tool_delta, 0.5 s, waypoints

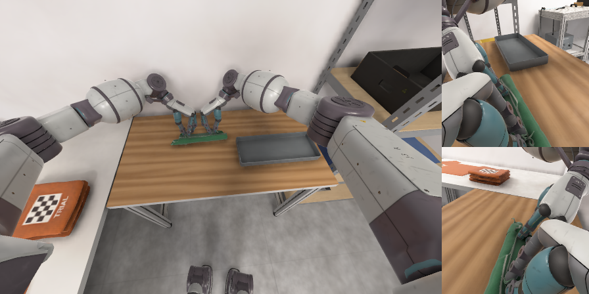R -47 598 520, 3 90 -42, -100 -1 -8, 0, tips 22 47 154, 30 66 155, 6 61 155. L -166 596 503, 4 90 -43, -100 1 -8, 0, tips 21 -43 155, 30 -62 155, 5 -61 155. Camera 1432, 0 82 57, 100 0 0

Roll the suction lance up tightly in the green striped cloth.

R494488500501500500549t500476500i500528499m500531499 L493512500500500500549t500520498i499469499m501471500
